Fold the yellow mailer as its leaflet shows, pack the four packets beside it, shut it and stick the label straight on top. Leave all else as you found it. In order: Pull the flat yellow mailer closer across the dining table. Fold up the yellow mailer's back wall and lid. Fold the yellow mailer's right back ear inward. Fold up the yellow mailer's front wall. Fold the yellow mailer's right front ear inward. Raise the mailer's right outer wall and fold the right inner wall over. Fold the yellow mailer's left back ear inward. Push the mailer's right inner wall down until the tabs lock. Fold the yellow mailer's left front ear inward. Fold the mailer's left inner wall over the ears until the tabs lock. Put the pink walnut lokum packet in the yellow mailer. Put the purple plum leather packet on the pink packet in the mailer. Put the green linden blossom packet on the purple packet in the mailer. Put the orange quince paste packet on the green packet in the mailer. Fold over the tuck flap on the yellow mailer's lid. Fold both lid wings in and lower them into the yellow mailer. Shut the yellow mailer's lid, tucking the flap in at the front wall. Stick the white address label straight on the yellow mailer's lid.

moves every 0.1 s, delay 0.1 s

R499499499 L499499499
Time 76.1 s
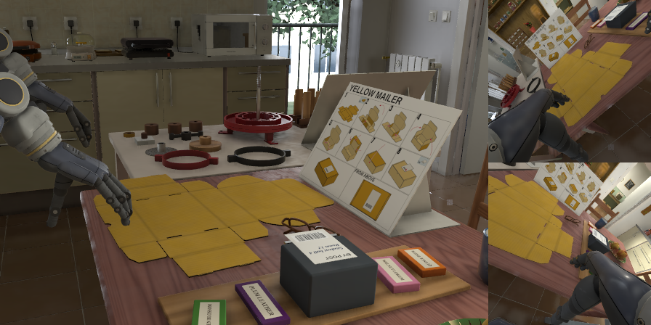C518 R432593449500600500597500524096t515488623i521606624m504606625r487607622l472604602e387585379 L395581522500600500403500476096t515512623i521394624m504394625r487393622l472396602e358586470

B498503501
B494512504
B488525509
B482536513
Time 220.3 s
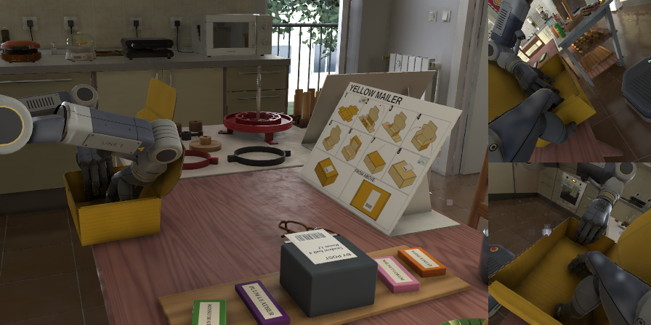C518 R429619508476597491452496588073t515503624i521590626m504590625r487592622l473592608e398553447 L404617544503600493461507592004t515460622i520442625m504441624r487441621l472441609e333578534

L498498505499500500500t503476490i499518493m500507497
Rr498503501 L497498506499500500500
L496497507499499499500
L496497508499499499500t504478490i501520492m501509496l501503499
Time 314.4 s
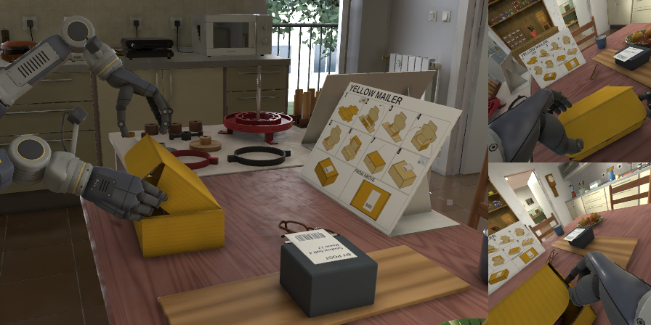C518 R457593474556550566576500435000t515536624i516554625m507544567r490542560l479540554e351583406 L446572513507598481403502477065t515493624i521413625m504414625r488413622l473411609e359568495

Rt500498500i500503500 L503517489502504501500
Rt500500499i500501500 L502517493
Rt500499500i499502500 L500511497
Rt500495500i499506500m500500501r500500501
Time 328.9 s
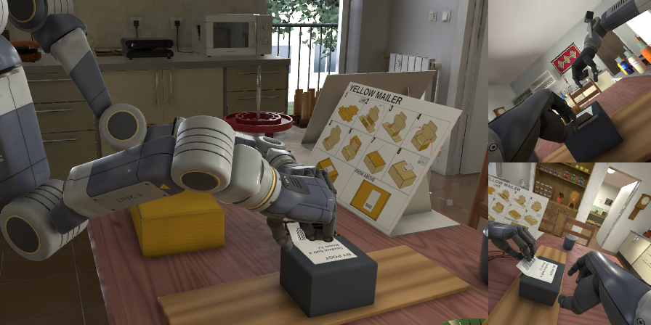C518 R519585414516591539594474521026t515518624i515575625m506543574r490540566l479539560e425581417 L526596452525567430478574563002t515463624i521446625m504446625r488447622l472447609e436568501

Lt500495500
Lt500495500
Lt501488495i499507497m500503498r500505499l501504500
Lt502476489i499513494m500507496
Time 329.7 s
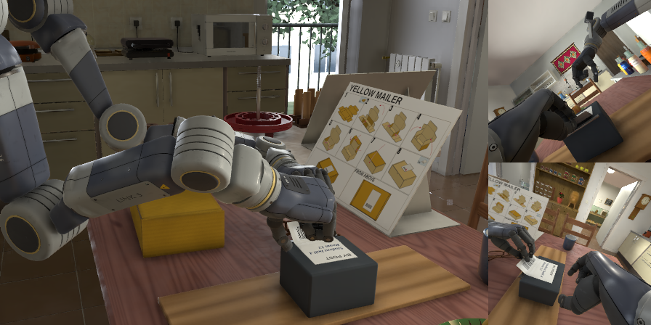C518 R519585414516591539594474521026t515518624i515575625m506543574r490540566l479539560e425581417 L525596452525567430478574563000t515458624i519449625m503449625r488451622l473451609e436568501

L499499500i500518492
L499497501m501509495r501504498
L499490501
L499483501
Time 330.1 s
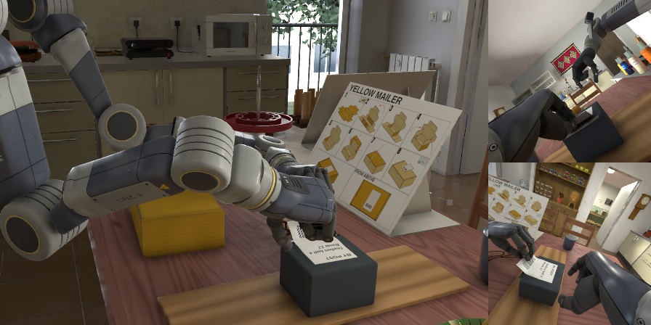C518 R519585414516591539594475521026t515518624i515575625m506543574r490540566l479539560e425581417 L525595452525567430478574563000t515458624i521449626m503449625r488454620l473451609e436568501

L498477502
L497473503
L497465506
L496460508t503472486
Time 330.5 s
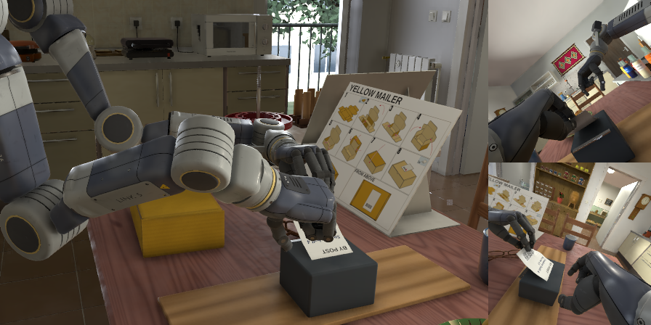C518 R519585414516591539594474521026t515518624i515575625m506543574r490540566l479539560e425581417 L525583454525567430478574563000t515458624i521449626m503449625r489455620l473451609e434569500

L496463508
L497471506
L498483504
hold
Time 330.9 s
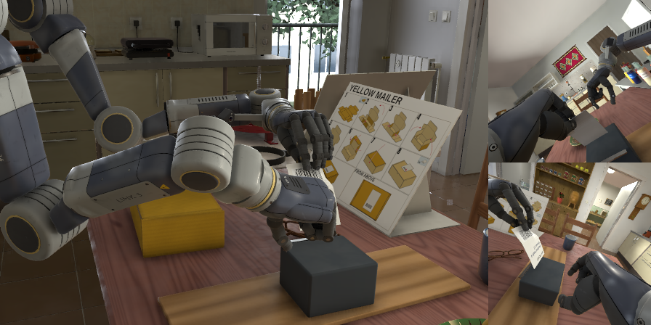C518 R519585414516591539594474521026t515518624i515575625m506543574r490540566l479539560e425581417 L524570456525567430478574563000t515458624i521449626m503449625r489455620l473451609e435568500

hold
hold
B496498502
B486494510
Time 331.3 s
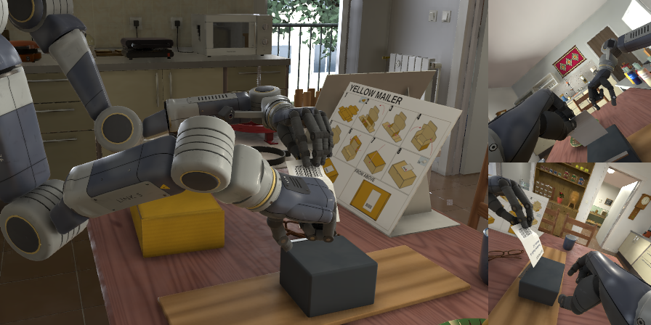C518 R518585414516591539594475521026t515518624i515575625m506543574r490540566l479539560e425581417 L524570456525567430478574563000t515458624i521449626m503449625r489455620l473451609e434568500

B473487520
B460481528
B453478532
B451477534
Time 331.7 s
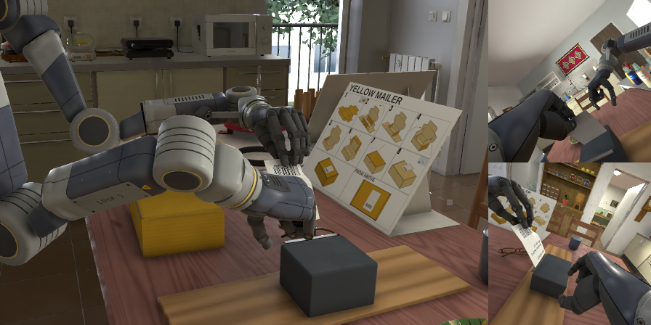C518 R507585416513591540592474528026t515518624i515575625m506543574r490540566l479539560e413581412 L509570458530567432473574561000t515458624i521449626m503449625r489455620l473451609e416569495

B455479532
B463483526
B475488518
Li498519490 B489495508
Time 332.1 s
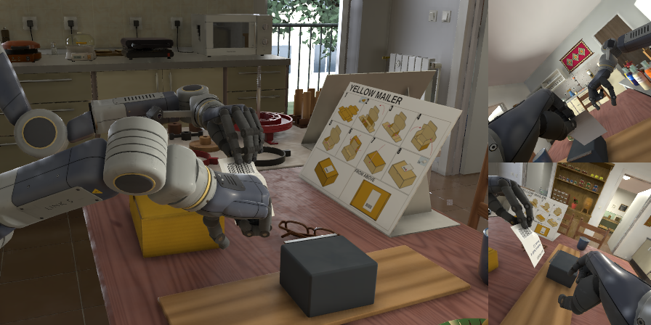C518 R494585416510591541590474535026t515518624i515575625m506543574r490540566l479539560e402581405 L493570458536567435468574559000t515458624i521449626m503449625r489455620l473451609e398568488

hold
hold
hold
hold
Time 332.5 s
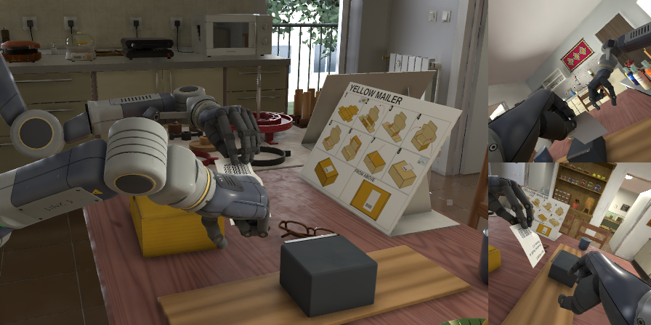C518 R496586417509591540590475536026t515518624i515575625m506543574r490540566l479539560e402581405 L494571460536567435468574559000t515458624i522449625m503448625r489455620l473451609e398568488

hold
hold
hold
hold
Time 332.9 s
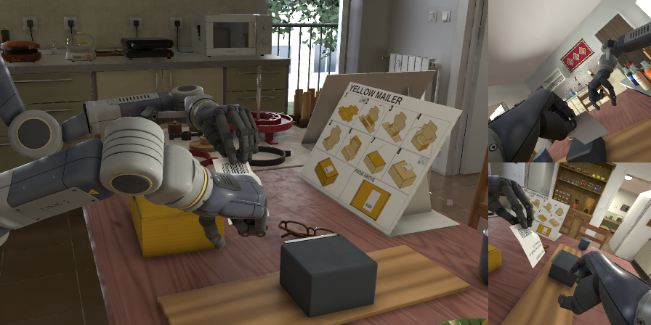C518 R495585416510591541590474536026t515518624i515575625m506543574r490540566l479539560e402581405 L493570459536567435468574559000t515458624i522449625m503448625r489455620l473451609e398568488

Lt502473486m502510494
Lt502475488i497517492m502509495
L497499501500499500500t500482492i498513494m501507496r499499500
L496499503500497500500t500487495i498510496m500505498r499498501
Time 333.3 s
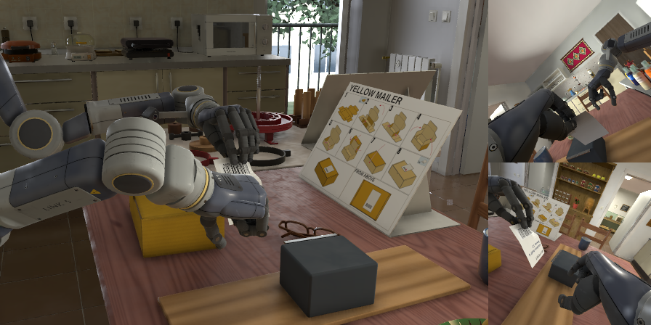C518 R495585416510591541590474536026t515518624i515575625m506543574r490540566l479539560e402581405 L493570459536567435468574559000t516458624i523449625m505448625r488455620l473451609e397569488

L494500507500494500500t499491497i497509496m500504498
L492500511500491500500t499493498i497508497m500504498
L490500513500488500500t499494498i499507497
L489500515500485499500t500495498i500505498
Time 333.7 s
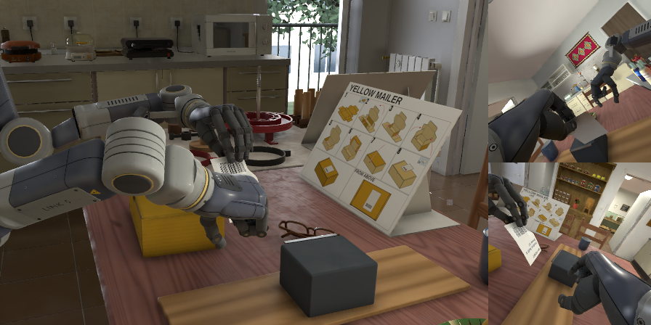C518 R495585416510591541590474536026t515518624i515575625m506543574r490540566l479539560e402581405 L491570463544567441460574554000t515460624i521449625m504448625r488453621l473451609e390573487

L487501517500483499500
L486501519500482500500t500495499i499504499m500503499
L486500520500482500500t500495499i500503499
Rt500501500 L486501520500481500500t500496499m500502499
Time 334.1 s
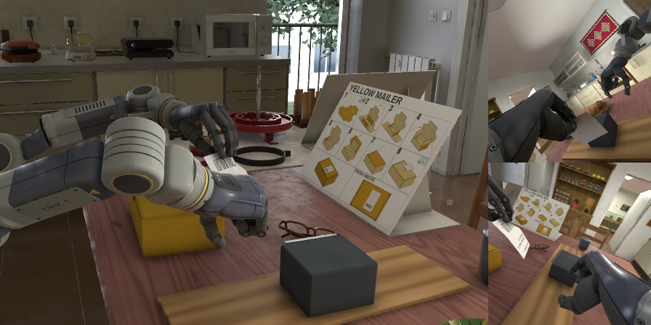C518 R495585416510591541590474536026t515518624i515575625m506543574r490540566l479539560e402581405 L486571472559567455447574542000t515461624i521449626m504448625r488453621l473451609e374580488

R498499503500499499500t500505499i500495499m500500499r500500499l500500499 L486501519500481500500
R497499505500497499500t500503500i500497500m500500501r500500499l500499500 L486501519500481500500
R497500509500494499500t500503500i500497500m500500499l500500499 L486501519500481500500
R496500513500492498500m500500501r500500501l500500501 L486502519500482500500r500499501
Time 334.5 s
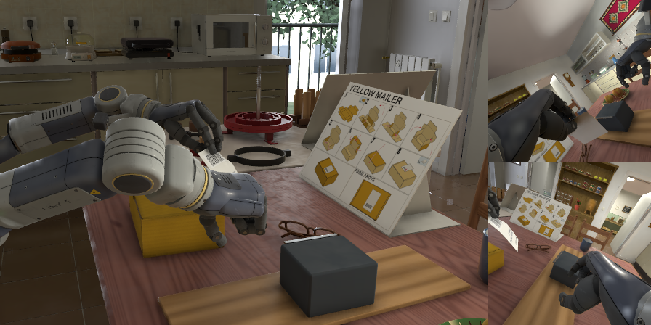C518 R494585419509591541588473540021t515522624i515572625m506543574r490540565l479539559e402581405 L480572481569567473437574524000t515461624i521449625m504448625r488453621l473451609e358583493

R495500516501490497500t500502500i500498500m500501500r500500501l500501500 L487502518500483500500
R494501518501489497500t500504499i500496499m500500498r500501498l500500499 L488501517500483500500
R494500519501488497500t500501500i500499500m500500501r500501500l501500500 L489501515500484500500
R494500520502488497500t500504500i500497500m500500499r500500499l501500499 L490501513500486499500r500501500
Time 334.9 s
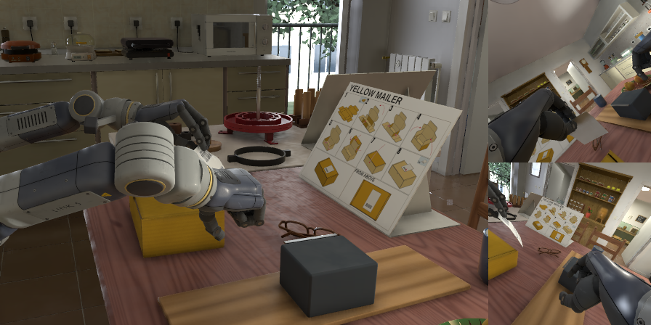C518 R492586426506590543579469553017t515525624i515569625m506543573r490541565l478539559e403580405 L475573489573568492433574508000t515461624i521449625m504448625r488452622l473451609e347583501

R494500520502487496500t500501501i500499501m500500501r500499501l500500501 L490501513500487499500
R492501523502485496500t500502500i500498500 L489501514500486500500
R492501527502483496500m500500501r500500501l500500501 L489502514499485500500
R492500529503482496500t500503499i500497499 L490502514499486500500
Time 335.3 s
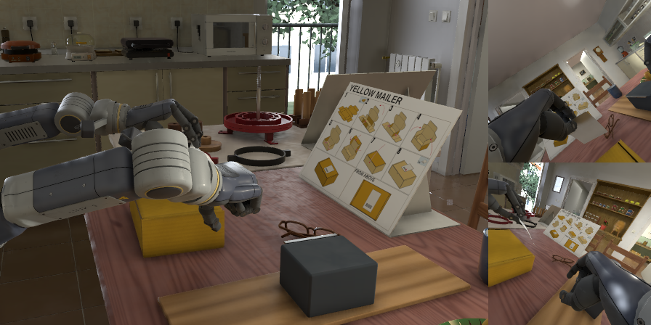C518 R489586437501588547563463569014t515526624i515568625m506543574r490540566l478539559e405580406 L471573496574567507433574494000t515461624i521449625m504448625r488453622l473451609e342582504

R492500529504482496500t500504499i500496499m500500498r500501498l501500498 L491502513500487500500
R492501529504482496500t500503500i500496500m500500501r499500500l501500500 L491504510500489500500
R491501529504482496500t500502501m500500501r500500501 L491505509500491500500
R491501529504482497500t500502501i500498501r500500501l500500501 L491508506500493500500
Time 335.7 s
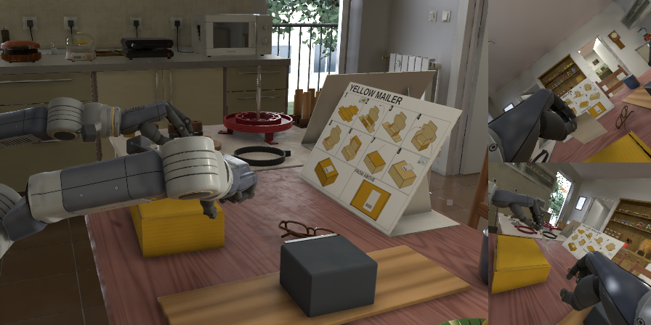C518 R485587450492586551539456581009t515530624i516564625m507543574r490540566l479539559e410578407 L467575501572567518435574483000t515461624i521449625m504448625r488453622l473451609e340582506

R492501529504482497500t500501500i500499500 L490512502500495500500
R492501529504482497500t500504499i500496499m500500498r500500498l500500498 L489516500
R492500529505482498500t499505500i500495500m499500500r500499500l500499500 L489517497
R492500529505483499500i500497500r500500501l500500501 L486516496
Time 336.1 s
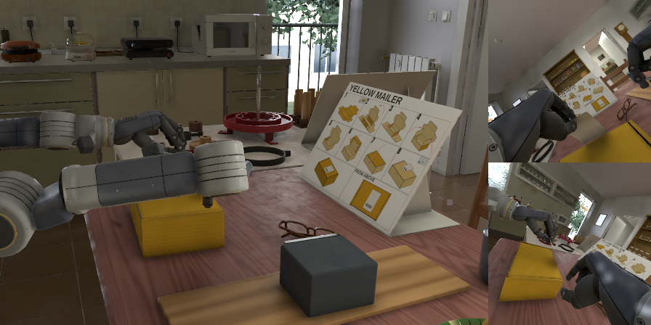C518 R482587463481583552514449585004t515533624i516561625m506543573r490540565l479539559e417574410 L463581501571567522436574480000t515461624i521449625m504448625r488453622l473451609e335581508

R492501528505484499500i500497501m500500501r500500501l500500501 L484514495
R493501524504485499500t500501500i500499500 L485515495
R494500519503487499500t501504499i501495499m500500498r500500498l500500498 L487517496
R496500514503491499500t501505500i501494500m500501500r499500500l501500500 L488518496
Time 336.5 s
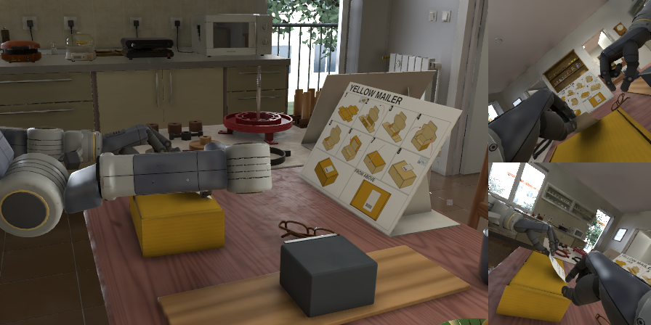C518 R479588474470580552494444583000t515536624i516558625m506543574r490540566l478539559e425568414 L457589499571567522436574480000t515461624i521449625m504448625r488453622l473451609e330578512

R497500509502495499500t500504500i500496500r500500501 L490517497
R498500504501498500500t500503500i500496500m500500501r500500501l500500501 L491514497
R499499501t499504500i500496500 L491511497
Rt500503499i501496499m500499499r500500499l500500499 L493510497
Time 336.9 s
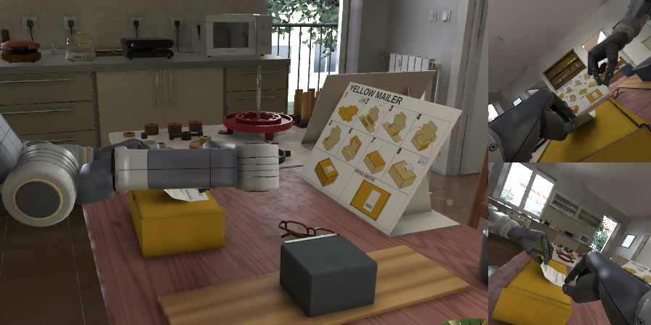C518 R478588477467579552490443581000t515540624i516553626m506544574r490540566l479539560e427567415 L453595498571567522436574480000t515461624i521449625m504448625r488453622l473451609e328577514

Rt500504499i501495499m500500497r500500497l501500498 L495508498t501496499i499503499
Rt501505498i501494498m500500497l501500497 L496505498
Rm500500497r500500497 L497504499
Rm500500497r500501497l500501498
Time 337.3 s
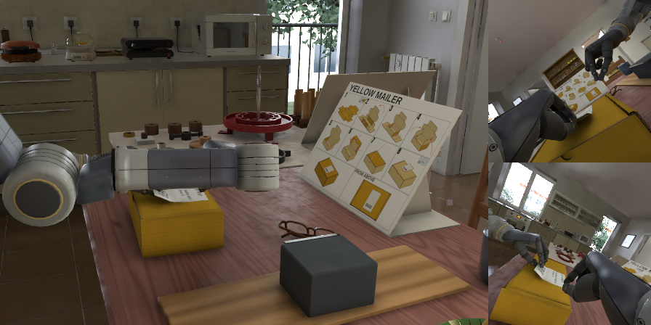C518 R478588477467579552490443581000t515541624i517552626m506544571r490540563l479539557e427567415 L452598498571567522436574480000t515461625i521449626m504448625r488453622l473451609e327577515

hold
Rl500501499
Rt500504499i501496499m500500499l500500499
Rl500500499
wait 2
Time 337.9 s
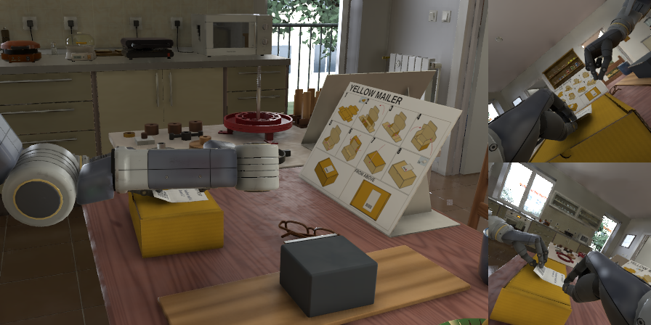C518 R478588477467579552490443581000t515540624i517552626m506544568r490541561l478540555e427567415 L452598498571567522436574480000t515462625i521449626m504448625r487453622l473451609e327577515

R499500499r500500499
Lm500501499r500502499
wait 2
R495502510 L498500499
R491506522 L496500498
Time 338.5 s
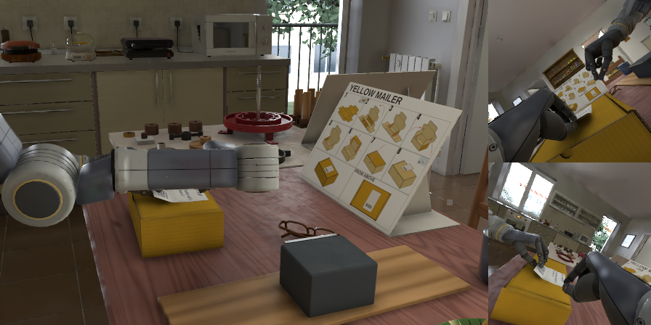C518 R478588477468579552490443581000t515540624i517552626m506544568r490541560l478540555e426567416 L452598498571567522436574480000t515462625i521449626m504448625r487453622l473451609e327577515

R487508532 L494500497
R486509534t500504498 L493500497
R490506523 L494499498
R495502510 L496499498
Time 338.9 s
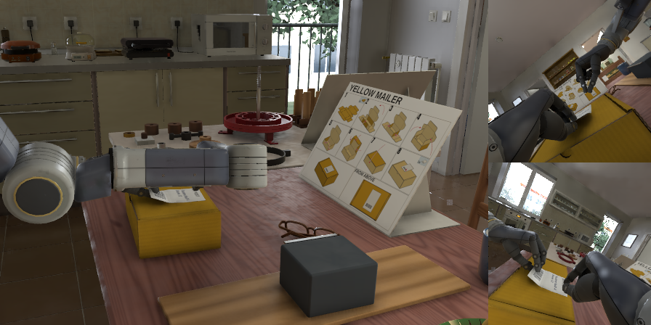C518 R473592490467579551490443581000t515540624i517552626m506544568r490541560l478540555e424567420 L449598497571567521436574480000t515462625i521449626m504448625r487453622l473451609e326576516

Ri500497499
Rt500503499 L498500499
hold
Ri501497499
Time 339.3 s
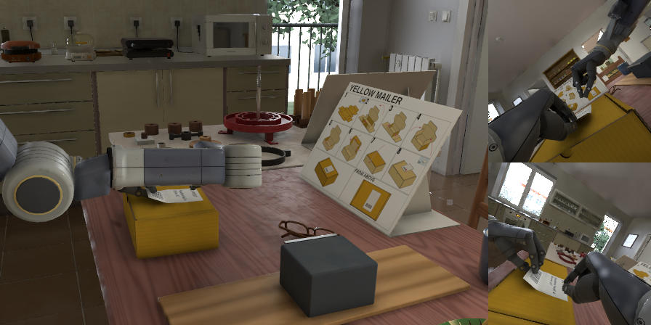C518 R472592492467579552490443581000t515540624i517552626m506544568r490541560l478540555e423567420 L449598497571567522436574480000t515462625i521449626m504448625r487453622l473451609e326576517

R499500502
R496505513 L500499499
R494510524
R493512524 L501500500
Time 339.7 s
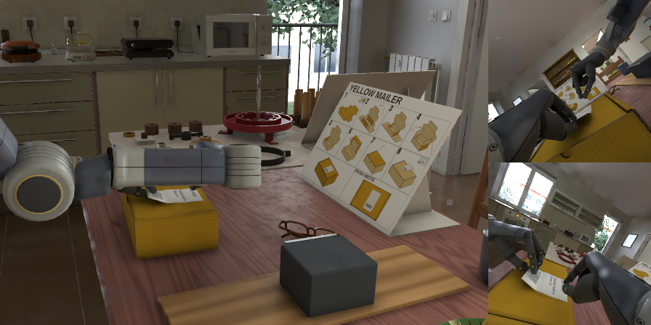C518 R472594496467579552490443581000t515540624i517552626m506544568r490541560l478540555e424566423 L449598496571567522436574480000t515462625i521449626m504448625r487453622l473451609e326576516

R495512518
R497513509 L501500500
R499513502
R500510499
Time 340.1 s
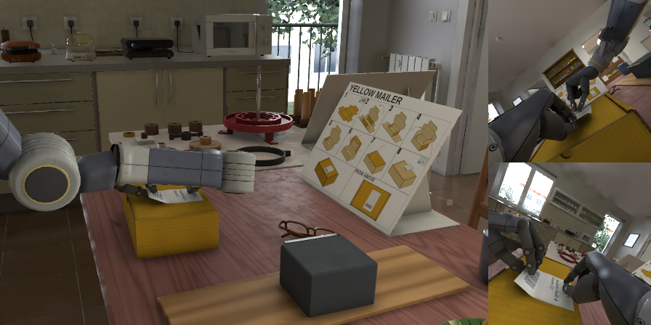C518 R470599503467579552490442581000t515542623i517552626m506544568r490541560l478540555e425565425 L449598497571567521436574480000t515462625i521449625m504448625r487453622l473451609e326576516

R499508499
R498502500t499499500
R497497500
R491493498i501495498
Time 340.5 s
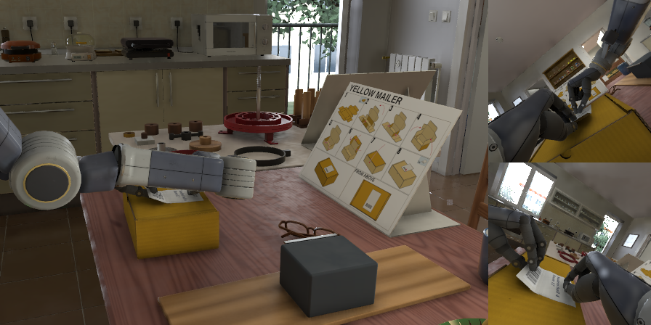C518 R470600502468579552490442581000t515543623i517554626m506544568r490541560l478540555e424565425 L449598496571567521436574480000t515462625i521449625m504448625r487453622l473451609e326576516

R485492495 Li500502499
R483497494i500497499
R485504495 Li500501500
R491510497 Lm500501500
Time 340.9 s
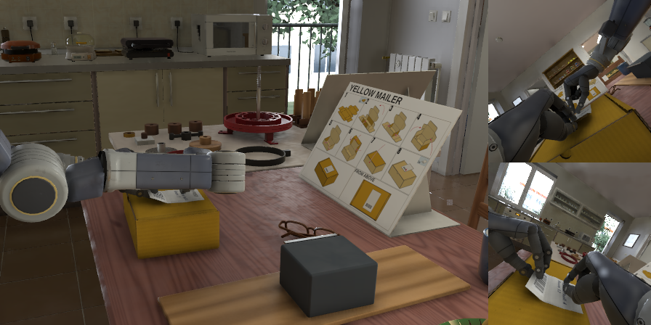C518 R464599501468579552490443581000t515541623i517553626m506544568r490541560l478540555e417570422 L449598497571567522436574480000t515462625i521449625m504449625r487453622l473451609e326576516

R497512498
R498511499
Lt500494498i500502499r501502499
Rt499497501i501495498
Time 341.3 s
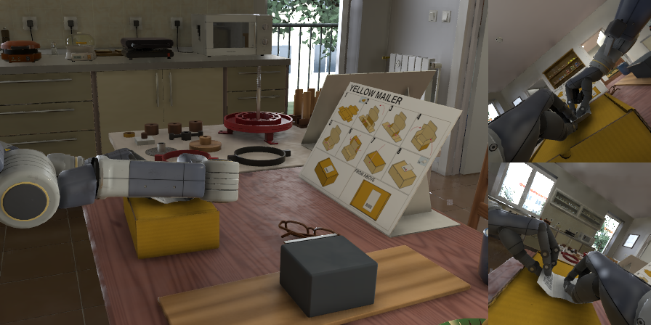C518 R464601500468579553490442581000t516546621i517555626m506544568r490541560l478540555e417571422 L450598497571567522436574480000t515462625i521449626m504449625r487452622l473451609e326576516

Rt499496501 Li500501499
hold
Ri501495499
Lt500495499i500501500
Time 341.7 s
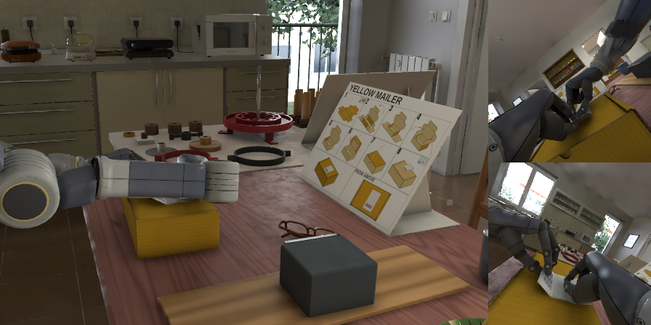C518 R464601500468579553490442581000t516546621i517556626m506544568r490541560l478540555e417571422 L450598497571567522436574480000t515462625i521449625m504449625r487452622l473451609e326576516

L500498500t500498500r500501500
Rt499495501 L501496500t500501500i500499500m500499500r500499500l500499500
L502495501t500502500i500497500m500497500r500498500l500497500
L503495501t500499499i500499500m500499500r500501500l500501500
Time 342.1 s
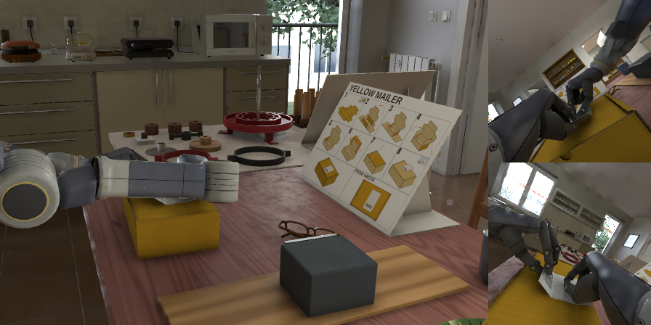C518 R464601500468579553490442581000t516546620i518555627m506544568r490541560l478540555e417571422 L450598497571567522436574480000t515464625i521449625m504449625r487451622l473451609e326576516

Ri500496499 L502495501t500500499i500499500m500499500r500499500l500499500
L501496501t500505499i500494500m500494500r500494500l500495500
Lt500514499i500488500m500489500r500480499l500483500
Lt500514499i500487500m500488500r500482500l499483501
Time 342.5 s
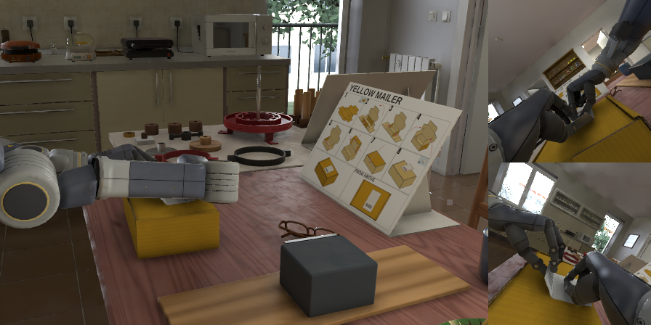C518 R464601500468579552490442581000t516545620i517555627m506544568r490541560l478540555e417571422 L451596497571567522436574480008t516468625i521445625m504445625r487448622l473448609e327577515

Lt499511498i500489500m500490500l500489500
Ll500493499
Rt498495502 Lm500497501
Lt499501500
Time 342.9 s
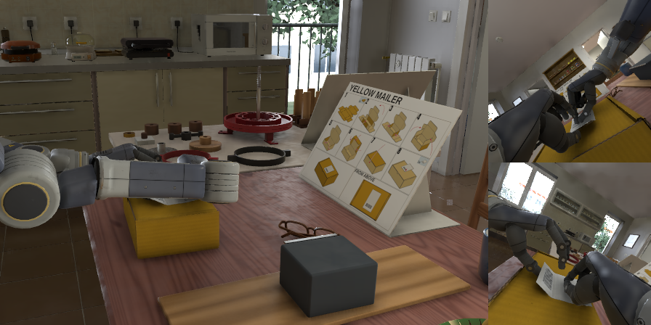C518 R464601500468579552490442581000t517546620i517555627m506544568r490541560l478540555e417571422 L452596497571567522436574480033t516480623i521432625m504433625r487432622l472432609e327577515

L497499498t499499500l500498500
L492499497t499498500
Rt498494502 L486499496500500500500t499497500
Ri501497499 L482498496t499497500
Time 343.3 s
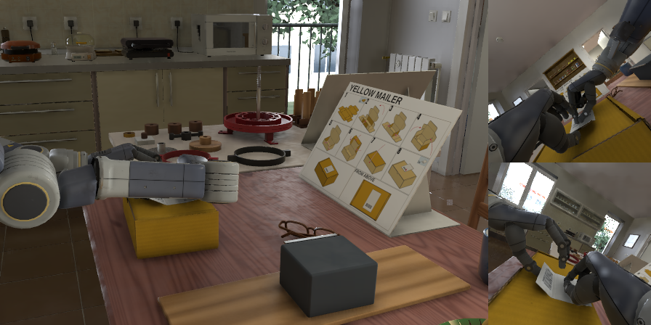C518 R463602500467579552490442581000t518546620i517556627m506544568r490541560l478540555e417571422 L450596497571567522436574480032t515479624i521432625m504432626r487432622l472430609e326576516

L480495498t499497501
Rt497494502 L478490506t500498501
L477487515t501497501
L476483522
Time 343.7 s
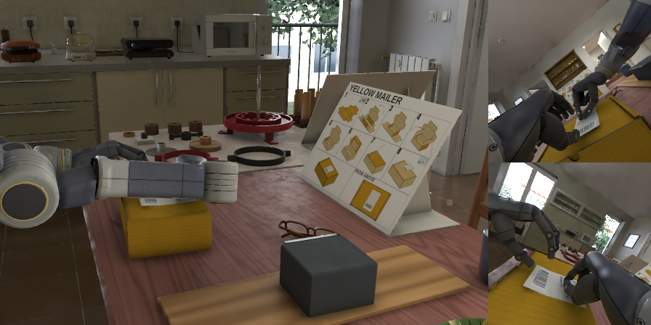C518 R463602500467579552490442581000t517546619i518556627m506544568r490541560l478540555e417571422 L441593499571567522436574480029t514476624i521432625m504432626r487432622l472430609e318570521

L474479527
Rt497493502 L473477529
L473477529
L478480525
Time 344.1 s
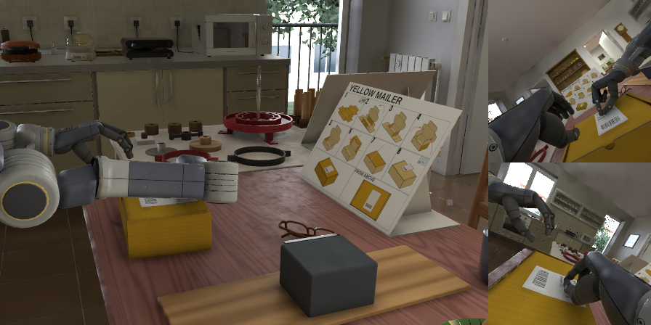C518 R463602500467579552490442581000t518546619i518556627m506544568r490541560l478540555e417571422 L430584510571567521436574480027t515474625i521432625m504432626r487432622l472430609e304557528

L483484519
L491491509
L497498502
hold
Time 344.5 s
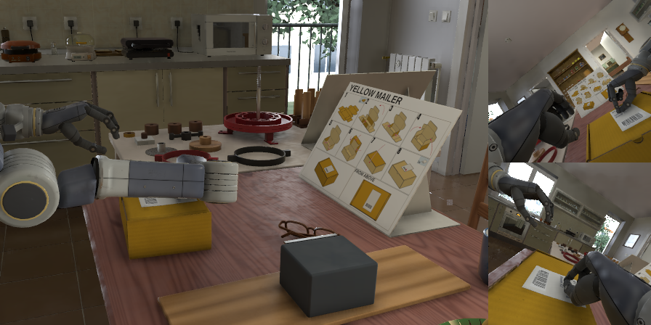C518 R463602500467579552490442581000t518546619i518556627m506544568r490541560l478540555e417571422 L424578517571567521436574480027t515474625i521432625m504432626r487432622l472430609e299549530

L500500499
hold
hold
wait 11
R500494499
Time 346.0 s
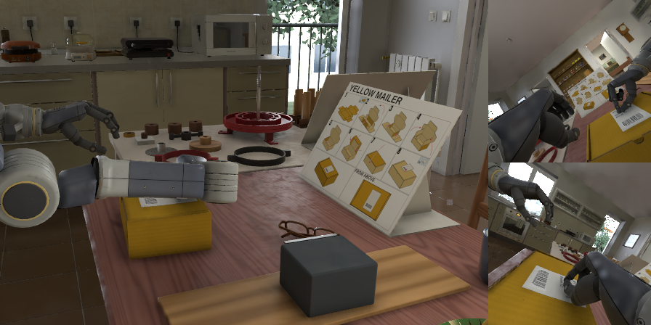C518 R463602500467579552490442581000t518546619i518556627m506544568r490541560l478540555e417571422 L424578517571567522436574480027t515474625i521432625m504432626r487432622l472430609e299549530

R498485498
R492482497t499497501
R485485495t500501501i500498500
R479490494t500492502i499501500m500500506r500499506l501499505
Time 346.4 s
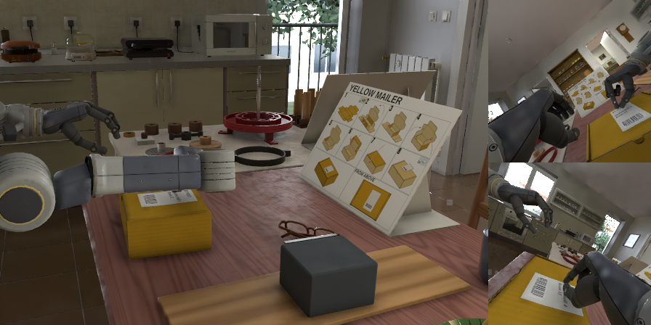C518 R460596499468579552490443581000t515540621i518553626m506544568r490541560l478540555e414573421 L424578517571567522436574480027t515474625i521432625m504432626r487432622l472430609e299549530

R475495493t500494502i499500500
R475499492t500497502i499500500r500500505
R478504493t499499501l500500501
R487512496t500501501i500499500
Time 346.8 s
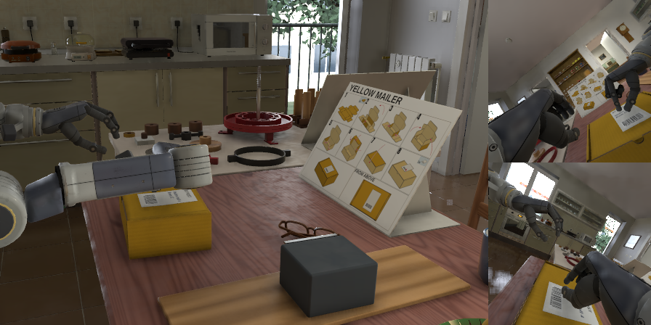C518 R450595497468579552490443581000t515535624i517553626m506544574r490540566l479539560e404578416 L424578517571567522436574480027t515474625i521432625m504432626r487432622l472430609e299549530

R495518498t500503500i500498499
R499518499
R500514499t500503500
R499511499t499499501
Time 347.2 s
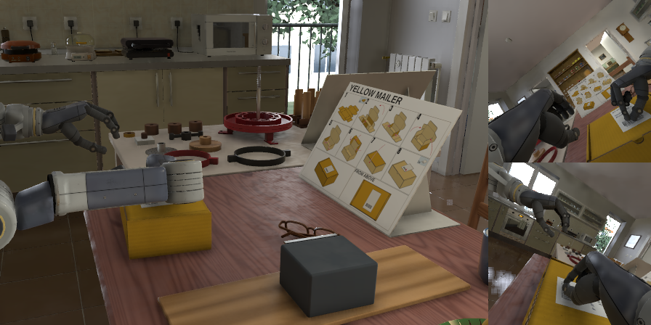C518 R449601496468579552490442581000t517543622i517554626m506544574r490540566l479539560e404578416 L424578517571567522436574480027t515474625i521432625m504432626r487432622l472430609e299549530

hold
Rt498495502
Ri500496499
hold
Rt498492502
R498504501t498494501i501493498m500500498r500500498l500500498
R498495499m500500497r500500497
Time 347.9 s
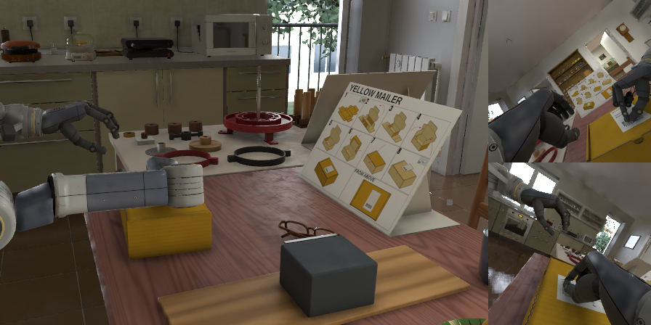C518 R449601496468579552490442581000t517545621i516555626m506544574r490540566l479539559e403578416 L424578517571567522436574480027t515474625i521432625m504432626r487432622l472430609e299549530

R499485496499500500500i501494498r500500498
R499479490498502499500t499497501i500498499m500500499
R498479484498504499500t500496501i500505500m500500502r500500501l500500501
R497482479497506499500t500495501i499508500m500500503r500500502l500500502
